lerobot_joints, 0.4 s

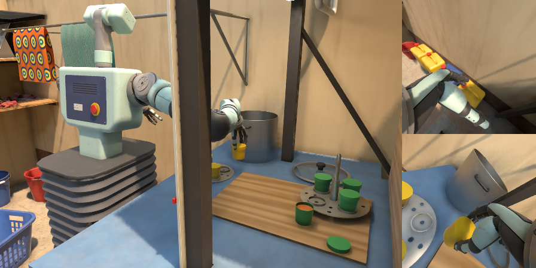R joints -29 70 23 130 72 -68 50, 340 -439 900, -1 -2 -100, 100 -7 0, 52, tips 12 9 104, 18 73 105, 2 73 105. L joints 25 11 -30 132 49 -143 172, 435 80 929, 44 -57 -70, -47 -81 36, 81, tips 13 10 103, 18 -89 104, 3 -90 105. Torso joints 246. Base. Camera -728 -906 1298, 82 50 -29, 52 -86 -2
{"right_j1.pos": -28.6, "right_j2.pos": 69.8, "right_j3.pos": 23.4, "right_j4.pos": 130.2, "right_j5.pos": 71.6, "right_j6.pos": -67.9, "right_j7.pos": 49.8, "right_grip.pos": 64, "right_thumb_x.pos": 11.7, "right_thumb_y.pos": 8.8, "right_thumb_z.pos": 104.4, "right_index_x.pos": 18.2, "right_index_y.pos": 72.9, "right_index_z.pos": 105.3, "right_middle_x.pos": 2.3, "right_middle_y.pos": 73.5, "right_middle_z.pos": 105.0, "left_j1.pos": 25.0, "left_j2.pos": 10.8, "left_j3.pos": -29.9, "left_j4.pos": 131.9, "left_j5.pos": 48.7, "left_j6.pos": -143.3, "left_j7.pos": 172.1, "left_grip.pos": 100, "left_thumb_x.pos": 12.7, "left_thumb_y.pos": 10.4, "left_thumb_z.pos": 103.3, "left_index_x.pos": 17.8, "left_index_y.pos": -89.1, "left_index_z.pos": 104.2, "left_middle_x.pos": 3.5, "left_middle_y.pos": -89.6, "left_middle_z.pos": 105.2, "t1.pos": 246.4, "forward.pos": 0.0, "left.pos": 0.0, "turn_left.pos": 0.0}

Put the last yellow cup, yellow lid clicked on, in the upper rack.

{"right_j1.pos": -17.3, "right_j2.pos": 68.3, "right_j3.pos": 5.0, "right_j4.pos": 131.1, "right_j5.pos": 64.9, "right_j6.pos": -63.3, "right_j7.pos": 42.9, "right_grip.pos": 46, "right_thumb_x.pos": 16.1, "right_thumb_y.pos": 48.8, "right_thumb_z.pos": 92.3, "right_index_x.pos": 16.8, "right_index_y.pos": 44.9, "right_index_z.pos": 100.3, "right_middle_x.pos": 3.3, "right_middle_y.pos": 59.5, "right_middle_z.pos": 102.8, "left_j1.pos": 25.0, "left_j2.pos": 10.7, "left_j3.pos": -29.9, "left_j4.pos": 132.0, "left_j5.pos": 48.7, "left_j6.pos": -143.4, "left_j7.pos": 172.1, "left_grip.pos": 100, "left_thumb_x.pos": 12.7, "left_thumb_y.pos": 10.3, "left_thumb_z.pos": 103.3, "left_index_x.pos": 17.8, "left_index_y.pos": -89.0, "left_index_z.pos": 104.3, "left_middle_x.pos": 3.5, "left_middle_y.pos": -89.5, "left_middle_z.pos": 105.2, "t1.pos": 246.2, "forward.pos": 0.1, "left.pos": -0.2, "turn_left.pos": 0.0}
